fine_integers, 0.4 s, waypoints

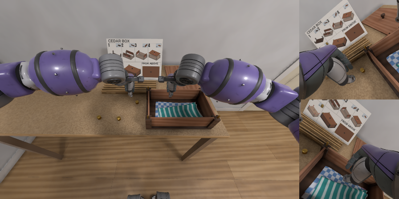R 522 -104 165, 0 0 -100, 100 -1 0, 18, tips 15 30 125, 21 63 126, 4 63 125, -12 64 122. L 523 93 165, 0 0 -100, -100 0 0, 18, tips 15 -30 124, 21 -63 125, 4 -63 126, -13 -64 121. Base. Head 0 49. Camera 160 -1 523, 66 0 -75, 0 -100 0
52223,-10387,16499,-22271,-22115,-40,1786,1491,3001,12475,2089,6293,12558,396,6283,12512,-1204,6394,12185,52254,9255,16518,22153,-22256,-38,1777,1490,-3018,12448,2132,-6264,12522,417,-6326,12558,-1253,-6391,12144,0,0,0,0,8512

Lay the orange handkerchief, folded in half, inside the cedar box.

52223,-10318,16505,-22276,-22119,-29,1786,1500,2989,12410,2088,6295,12560,413,6333,12439,-1202,6399,12183,52255,9324,16511,22148,-22253,-27,1808,1532,-2979,12509,2168,-6216,12512,419,-6319,12560,-1250,-6396,12141,774,5521,-9,21,8514
